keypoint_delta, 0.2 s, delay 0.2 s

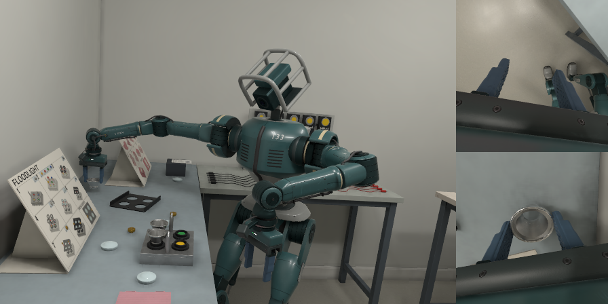R -571 513 1618, -1 100 9, -100 -1 -2, 58. L 122 486 883, -1 100 1, -58 -1 81, 66. Base. Camera 574, 2 20 98, 100 -9 0

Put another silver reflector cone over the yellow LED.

R556479421496499488517501511 L500500500 B500500500
